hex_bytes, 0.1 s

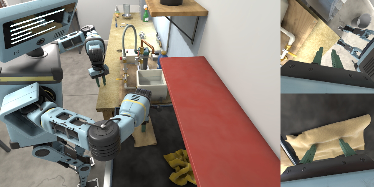R 14 722 550, -1 100 0, 14 0 -99, 76. L -245 646 805, 0 100 -1, -86 -1 -52, 28. Base. Camera 746, 0 67 74, 100 0 0

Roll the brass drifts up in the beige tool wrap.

80080081E8008008004E3800800800800800800BE4800800800
